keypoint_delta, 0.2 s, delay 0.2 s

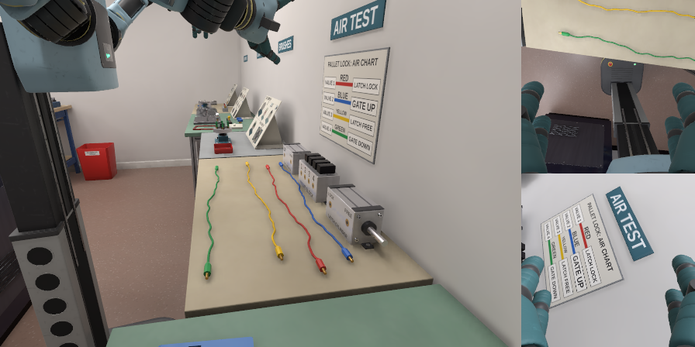R 43 -90 662, 55 4 84, 38 -90 -21, 112, tips 19 -66 131, 19 66 131, -19 66 131, -19 -66 131. L -188 -122 1035, 0 100 0, 29 0 -96, 112, tips 19 66 131, 19 -66 131, -19 -66 131, -19 66 131. Base. Camera 418, 0 33 94, 100 0 0

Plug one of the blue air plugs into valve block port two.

R492627493460602416558668444t500500500i500500500m500500500r500500500 L500500500500500501500500501
